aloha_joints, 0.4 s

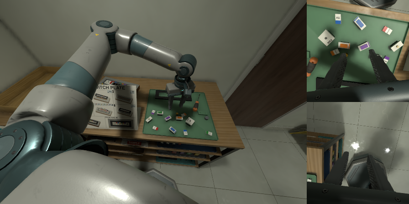R joints 109 89 -102 125 -86 95 -75, 405 -498 241, 0 1 -100, -94 -35 0, 44. L joints 98 29 -103 117 -88 79 -54, 511 90 180, 0 0 -100, -63 78 0, 55. Torso joints 763. Base. Head 27 50. Camera 124 33 664, 57 29 -77, 45 -89 0
[1.708, 0.506, -1.795, 2.040, -1.535, 1.376, -0.941, 0.43, 1.906, 1.553, -1.780, 2.176, -1.494, 1.663, -1.301, 0.35, 0.763, 0.000, 0.000, 0.000, 0.471, 0.871]

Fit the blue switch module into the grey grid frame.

[1.595, 0.417, -1.894, 2.176, -1.734, 1.302, -1.450, 0.45, 1.903, 1.551, -1.782, 2.176, -1.497, 1.659, -1.299, 0.35, 0.765, 0.000, 0.000, 0.000, 0.471, 0.871]
